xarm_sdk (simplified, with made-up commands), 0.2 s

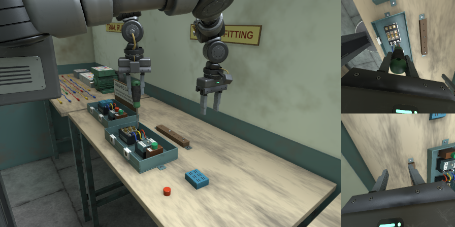R 617 -149 982, 0 0 -100, -100 -7 0, 54. L 401 20 1039, 2 1 -100, 91 -41 1, 34. Camera 73 -736 1272, 50 78 -36, 85 -53 2
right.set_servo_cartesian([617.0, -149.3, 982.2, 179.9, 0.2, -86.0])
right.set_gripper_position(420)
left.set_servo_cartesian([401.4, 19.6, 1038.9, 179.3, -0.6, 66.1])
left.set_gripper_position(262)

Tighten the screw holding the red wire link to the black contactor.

right.set_servo_cartesian([618.0, -149.2, 981.8, 179.9, 0.2, -86.0])
left.set_servo_cartesian([401.0, 20.8, 1033.8, 179.8, -0.4, 33.5])
left.set_gripper_position(4)
